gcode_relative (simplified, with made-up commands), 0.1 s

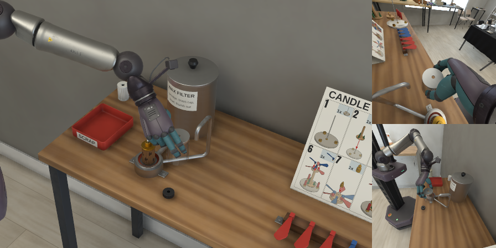R 591 -106 164, 42 -10 -90, -22 -98 0, 52, tips 15 13 124, 24 80 125, 6 80 125, -10 42 56, -22 42 51. Base. Camera 97 -1059 1133, 37 67 -64, 89 -45 3

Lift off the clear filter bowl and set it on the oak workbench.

G91 G1 X8.3 Y-20.5 Z-11.6 A-0.3 B-0.3 C-1.2 S37.4
